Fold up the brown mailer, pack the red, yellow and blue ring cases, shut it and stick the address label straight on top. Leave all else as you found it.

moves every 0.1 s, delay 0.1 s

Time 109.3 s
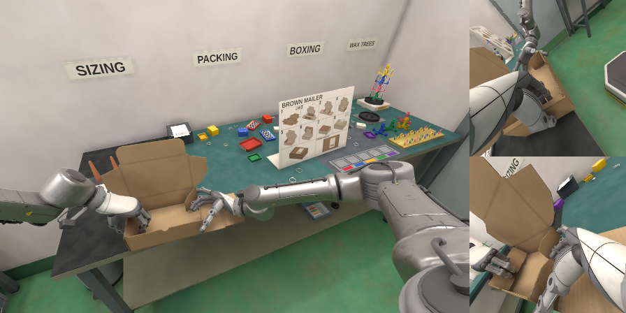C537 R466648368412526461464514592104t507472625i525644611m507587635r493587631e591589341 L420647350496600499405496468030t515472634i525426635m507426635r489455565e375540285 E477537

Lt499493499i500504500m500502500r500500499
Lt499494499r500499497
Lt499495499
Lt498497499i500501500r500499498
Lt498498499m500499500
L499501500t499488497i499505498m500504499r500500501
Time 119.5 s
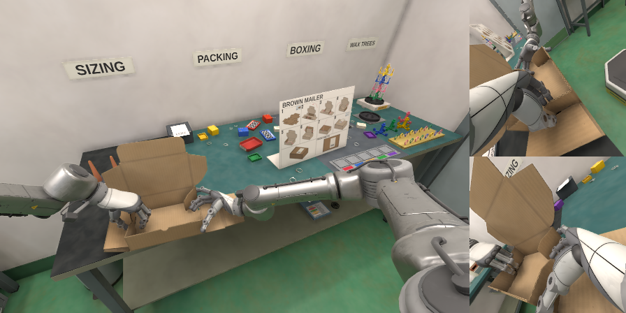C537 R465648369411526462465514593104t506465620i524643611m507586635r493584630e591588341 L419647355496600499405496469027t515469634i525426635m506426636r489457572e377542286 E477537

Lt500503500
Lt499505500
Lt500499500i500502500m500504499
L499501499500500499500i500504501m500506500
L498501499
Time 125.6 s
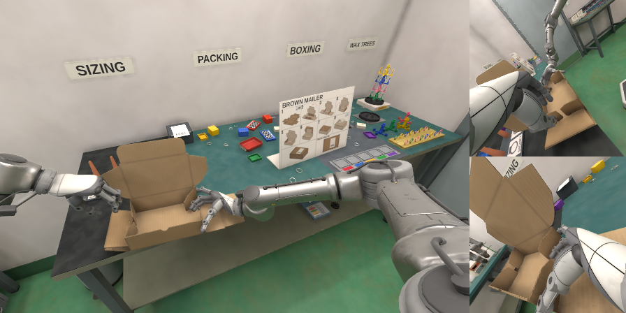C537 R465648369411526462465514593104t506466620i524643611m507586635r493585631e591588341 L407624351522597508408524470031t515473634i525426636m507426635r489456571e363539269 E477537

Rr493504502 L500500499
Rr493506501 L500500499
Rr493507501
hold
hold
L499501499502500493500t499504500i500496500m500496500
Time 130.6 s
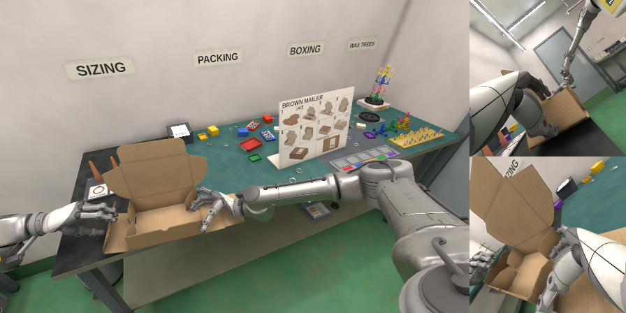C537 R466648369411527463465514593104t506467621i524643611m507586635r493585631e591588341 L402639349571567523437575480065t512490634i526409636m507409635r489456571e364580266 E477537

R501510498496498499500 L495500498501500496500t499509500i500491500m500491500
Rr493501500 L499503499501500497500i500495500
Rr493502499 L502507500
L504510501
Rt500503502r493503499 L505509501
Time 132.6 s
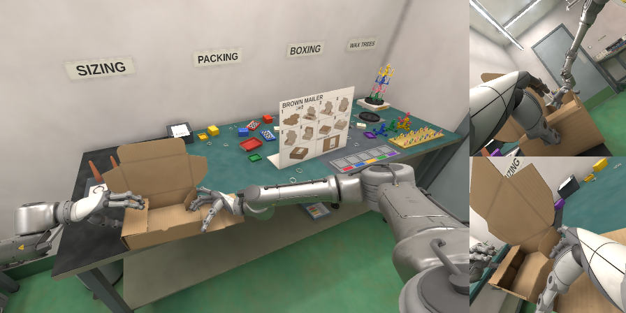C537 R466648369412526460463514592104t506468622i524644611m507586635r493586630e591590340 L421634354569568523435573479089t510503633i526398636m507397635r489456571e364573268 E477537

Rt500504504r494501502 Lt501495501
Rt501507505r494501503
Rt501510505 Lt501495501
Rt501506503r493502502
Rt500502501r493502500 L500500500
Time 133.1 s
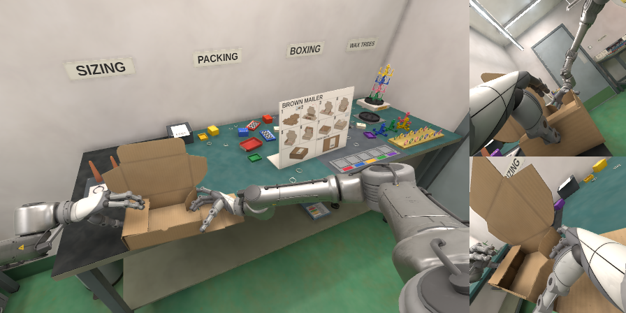C537 R466648369412526461463514592104t507473626i524644611m507586635r494586632e591590340 L421634354569568523435573479088t510501634i526398636m507397635r489456571e364574268 E477537

hold
hold
Lt501496500
hold
Rt500496498r494500500
Rt499494496
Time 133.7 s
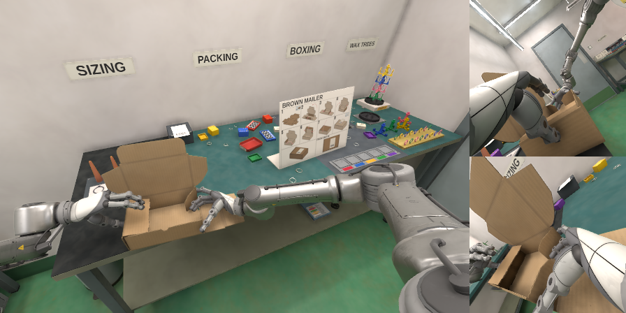C537 R466648369412526461463514592104t507472625i524644611m507586635r494586631e591590340 L421634354569568523435573479086t510500634i526398636m507397635r489456571e364574268 E477537

Rt499493495
Rt499493495
Rt500496496r494502501
Rt500499499r494504501
Lt500498501
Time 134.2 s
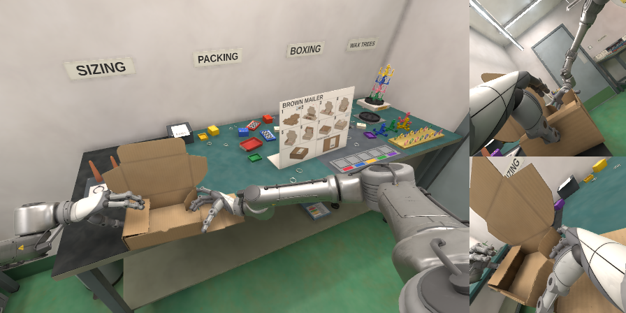C537 R466648369412526461463514592104t506465620i524643611m507586635r493585631e591590340 L421634354569568523435573479086t510500634i526398636m507397635r489456571e364574268 E477537

hold
L500500500499500500500m500501500
Rt501506504r494501501 L500501500499500502500t500501500i500504500m500505500
R501509498t501507506r494502501 L500502501499500504500i500507500m500508500
Rt501510506r494503502 L500502501498500505500t500502500i500510500m500510500
Rt501509505r494504502 L500502500498500505500t500501500i500511500m500511500
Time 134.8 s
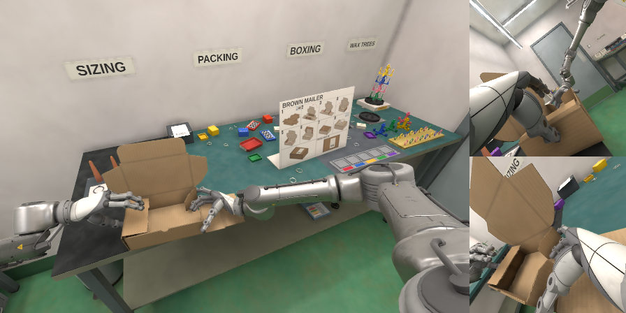C537 R466648369412526461463514592104t506469623i524643611m507586635r494585631e591590340 L420634354567570522433571479083t510501634i526401636m507401635r489456571e364572268 E477537

Rt500503502 L500503500498500505500i500511500m500511500
Rt500499500r493503501 L499503500498500506500t500501500i500511500m500511500
L500503501498500508500i500510500m500511500
L501502502497500510500i500511500m500511500
L501503502496500512500i500506500m500505500
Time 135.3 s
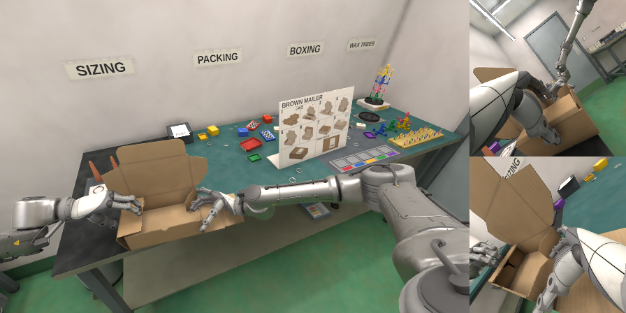C537 R466648369412526460462514592104t507473626i525644611m507587635r494587632e591590340 L420636354559578520426562476070t510504634i526418636m507418636r489456571e363568269 E477537

L501502501496500512500t500497500i500502499
Rt500495497r494499500 L502502501496500512500t500483502i499505498m500505498r500500498
Rr493499499 L501502501496500512500t501465500i498513496m499513495r500500497
L501502501496500513500t503452496i498519494m499519492r500500497
Rt500498498e496500502 L502502501496500514500t502455496r500500497e510475514
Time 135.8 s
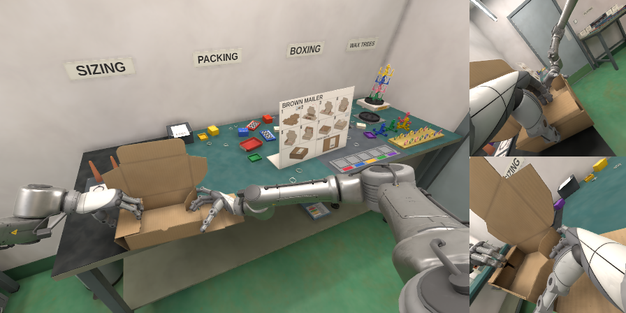C537 R466648369412526460463514592104t506469623i524643611m507586635r493585630e591590340 L420638354539591513413541472056t511498635i525428634m507425635r489456569e365556273 E477537

Rt500498499r494502501 L503501501495500514500t502457494i498519494m499521491r500500497
Rr494503502 L501501501495500514500t502459494m499522491r500500497
L500504501495500515500t501459493m499521492r500500497
L499505500495500516500t501459493r500499497
L499507500494500518500t501459493m499520493r500499497
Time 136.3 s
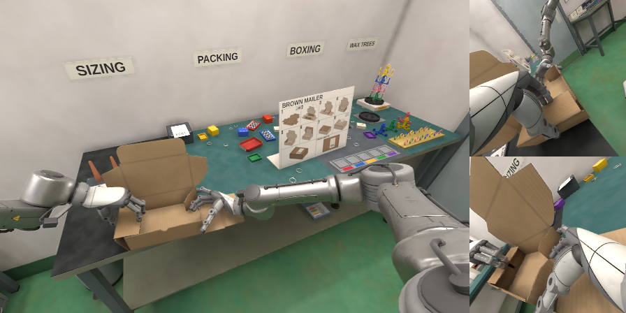C537 R466648369412526461463514592104t506469624i525643611m507586635r494586631e591590340 L420639355521598507407522470052t511495635i525429634m507425634r489456565e369547278 E477537

L499510500494500519500t501459494r500499497
L498516499495500516500t501459494r500499498e518489517
L496523497496500512500t503456493i498519494e512503513
Rt500499499r494500500 L495529497496500510500t503455494r500498499
Rr493499500 L494535497t503455494i498518495
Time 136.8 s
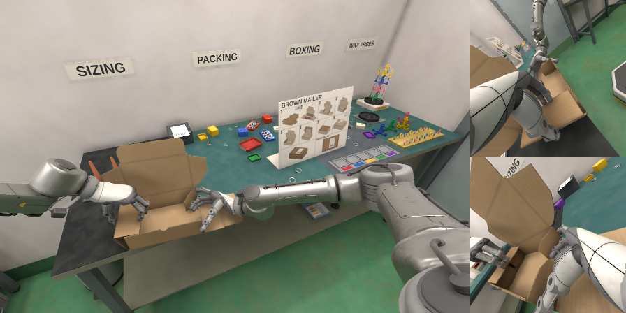C537 R465648369412526460463514592104t506470624i525644611m507587635r494587631e590590341 L419638356505600503405505469056t511498634i525428634m507424633r489455561e373540283 E477537

R498502502500500500500t500499499 L498502502500500500500t503454494
Rr494497500 L498502502t503453494
Rt500502501r494497500 Lt503455494
Rt501506504r494501501 Lt502457494
Lt502458494m498523492
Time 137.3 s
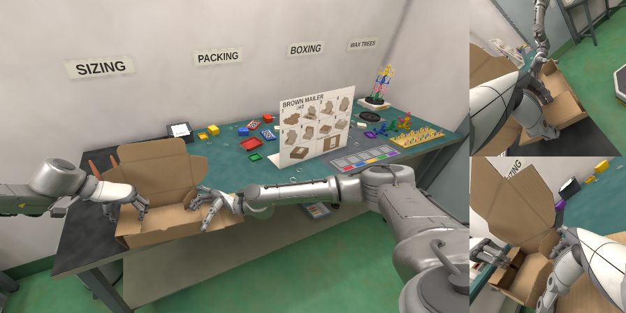C537 R466647369412526461463512592104t506466621i524643612m506585635r491583631e592591340 L421638355507600503405508469053t511494634i526427635m508423635r489453560e373541281 E477537

Lt502458493i498520493
Lt502458493
Lt502458493
Lt502459494m498523491
Rt500498499r499502500 Lt502459494
R502507498497500498500m501501500r498504500 L498501499500500496500t502459494
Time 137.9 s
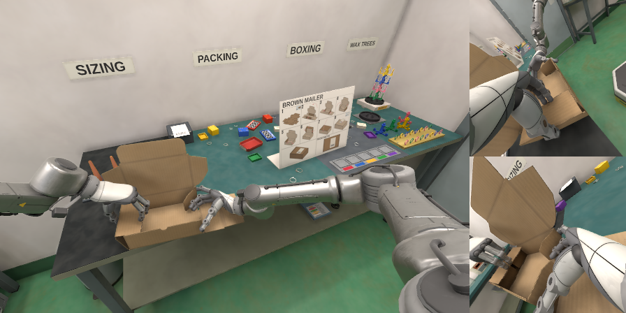C537 R465647369412526461462512592104t506470624i524643612m506585635r490584631e592591339 L420638355505600503405506469053t511494634i526427635m508423635r489453560e373540281 E477537

R503509497495500497500t500499499r496506500 L496500498501500491500t502459494
R503511497495500497500m501502500r493506501 L494499498503500488500t502459494
R503513497495500497500m500501501r493506501 L495499498504500486500t502459494
R504514497495500497500t500501501 L496500498504500486500t502459494
L497501499503500486500t502459494
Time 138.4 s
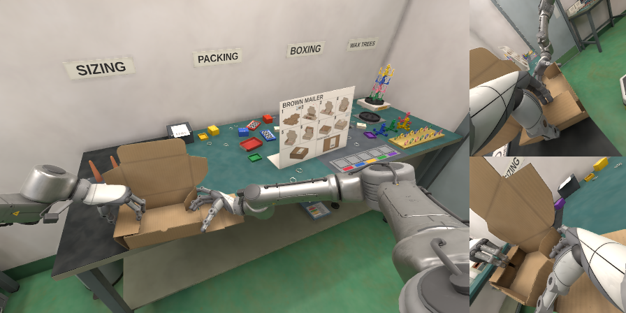C537 R466648369412526460462515592104t506468622i525644611m507587635r493587631e591589341 L419638355520598507407521470053t511494634i526427635m508423635r489453560e368548277 E477537

R503513498 L497502499503500486500t502458494
L497503499504500486500t502458494
L498504498504500486500t502458493
L499504499504500486500t502458493
L499505499504501485500t502458493
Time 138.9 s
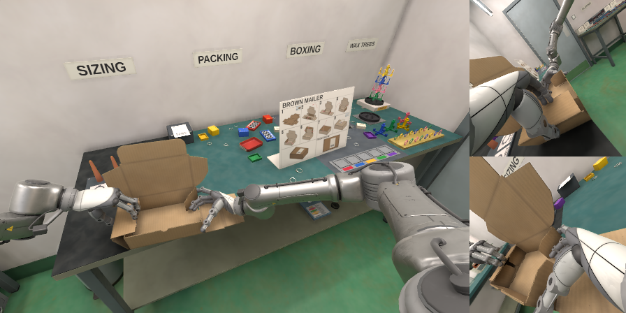C537 R466648369412526460462515591104t506469624i525644611m508587636r494588631e591589341 L417637355540590514414543472052t511494634i525428635m507424635r489453560e364560271 E477537

L500504499504501485500t502458494
L501504499504501485500t502457494i498517494m499520492
Rm499498499r493498501 L501503499505500485500t502457494m499519492
Rr494497501 L503503499504500488500t502457493
Rt500499499r494496501 Lt502457493
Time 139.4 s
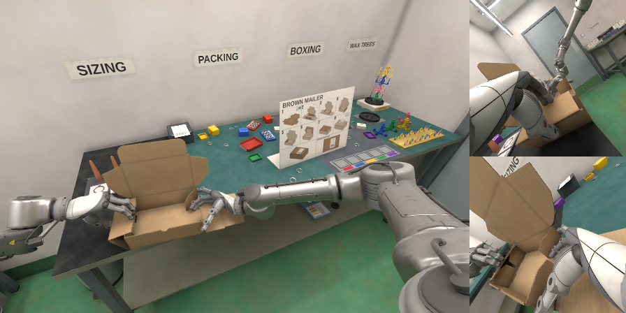C537 R466648369412527460463515592104t506469624i525644611m508587636r494587631e592589341 L415638354559579519425562475050t511495634i525430635m507426635r489453560e364571268 E477537

Rt500498499r494496502 Lt502457493
Lt502457493
Lt502457493
Lt502457493
Lt502457493
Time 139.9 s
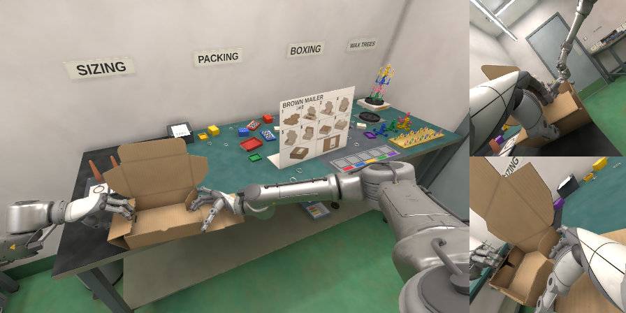C537 R466648369412527460463515592104t506470624i525643611m508585635r495586632e592589341 L415638354561576521428565476050t511494634i525430635m508426635r489453560e364573267 E477537

Lt501463496i498513496m499516493
L505500500501502496500t500484500i499506498m499507497
L503500500501502494500t500501500i500499500m500499500
L500500500502502493500
L498500500502501493500i500499500
L496499500502501494500t500499500i500499500m500499500
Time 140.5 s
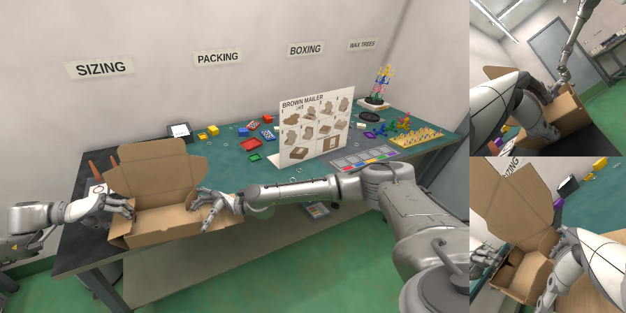C537 R466648369412526460463515592104t506470624i525643611m508585635r495586632e591589341 L414638354565573520430568478055t511498634i525428635m507425636r489453560e365575268 E477537

Rt500498499r493501499 L494499500502501495500t500501500i500498500m500498500
Rt500497498r493501498 L494499500501501496500t500503500i500493500m500493500r500501502
Rr493503498 L495499499501501496500i500487500m500489499r500502506
Rt500496497r493501498 L502497501t500501500i500482500m499489500r500503507e504502505
Rr493500499 L510494503t500498500i500482500m499491500r500502507e502496505
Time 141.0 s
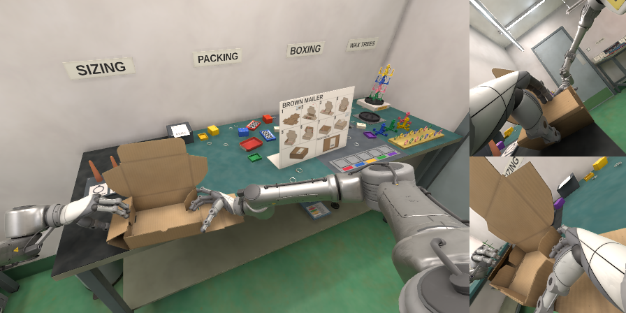C537 R466648368412526460462515591104t506468623i525644611m508586635r495587630e591590340 L412637353571567521436574481065t510500634i525421635m508418636r489454562e367580268 E477537

Rt500501500r494499501 L516493504499500501500t501496500i500491500r500501505
L517495504499500503500i500500501
L512498503t501496500i500504500r500500502
L506499502t501487501i500506500m500506499
Lt502470499i499512499m500515497r500500498
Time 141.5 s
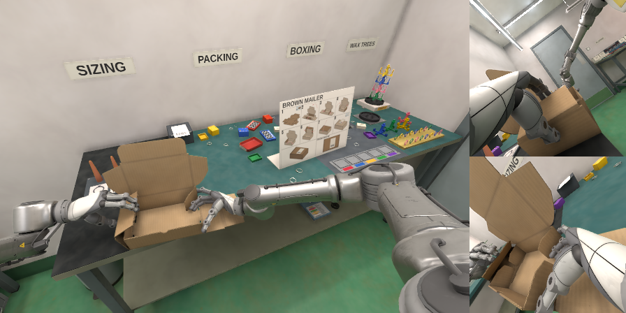C537 R466648369412526460463515591104t506466621i525644611m508586635r495587630e591590340 L418635355570568520434573480076t510500633i525407636m507408636r489456570e366577270 E477537

Lt503454494i499519498m500523494r500500497
Lt504451493i498520498m499523494r500500497
Lt504452492i499519497m499522494r500500497
Rt500505504r494499502 Lt503457493m499518495r500500497
Rt501508506r494499503 Lt497516502i502487502m501484505r500500504
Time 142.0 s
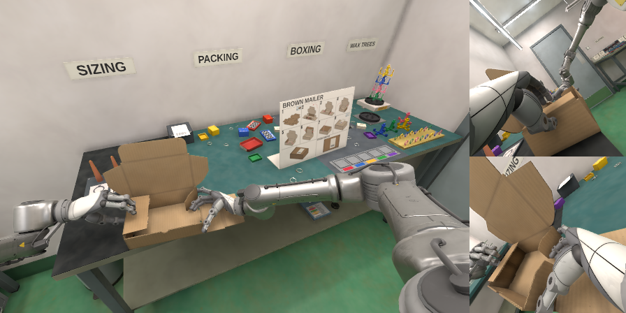C537 R466648369412526460462515592104t506465620i524644611m508586635r495586630e592590340 L417635355569569521434572480022t516468632i524429633m506431630r489456567e367576270 E477537

Rt501510507 Lt496526502i501480503m501476506
Rt501510505 Lt495528501i501482502
Rr493498501 Lt497519499i500492500m500491501
Rt500498499r493497499 Lm500499500
Lt500503499
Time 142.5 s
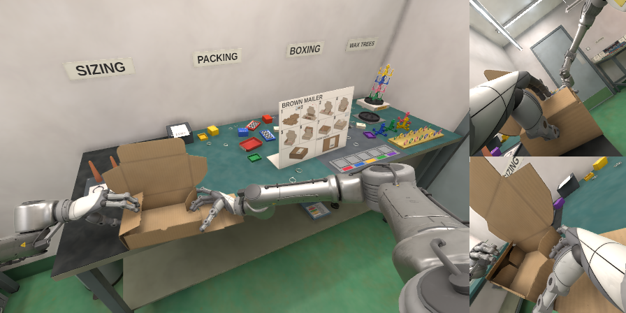C537 R466648369412526459462515591104t507475627i525644611m508586635r495587632e591590340 L418635355570569520434573480071t511497634i526410635m507409636r489456571e366577270 E477537

Lt500498500
Rt499493495r493500500 Lt501495500
Rt499492494r493500499 L500500500t501493501
L499499499500500501500t501492501
Rt500498499m499500500r493499500 Lt501492501
